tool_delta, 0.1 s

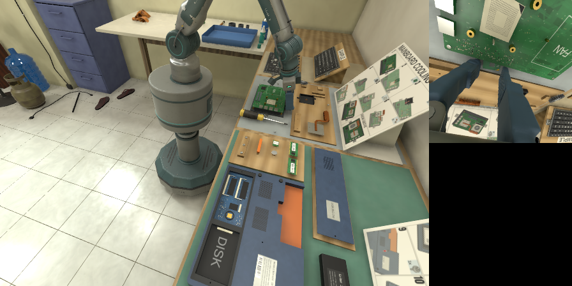R 352 513 771, 31 95 6, 21 -14 97, 39. Base. Camera 1360, 1 72 70, 100 -2 0

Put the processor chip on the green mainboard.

R503498506499495499500
